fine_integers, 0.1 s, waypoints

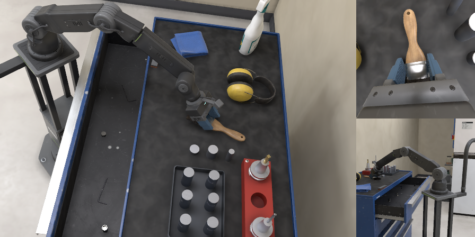R 648 285 934, 62 25 -74, 38 -93 0, 50. Camera 1051 -367 2084, -35 41 -84, 65 76 10
64805,28542,93431,-27592,-5446,-10550,5005

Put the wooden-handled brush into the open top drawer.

63740,28160,98163,-27570,-5456,-10586,4068
